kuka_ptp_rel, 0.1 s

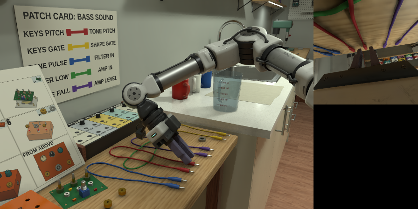R joints 48 107 -110 101 131 -104 37, 594 -33 -6, -70 -11 -70, 16 -99 0, 22. Torso joints 617. Base. Camera 339 546 342, 50 -81 -30, -85 -52 0

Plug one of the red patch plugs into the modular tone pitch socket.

PTP_REL {A1 -0.02, A2 -0.13, A3 -0.09, A4 0.00, A5 -0.13, A6 0.09, A7 0.02}
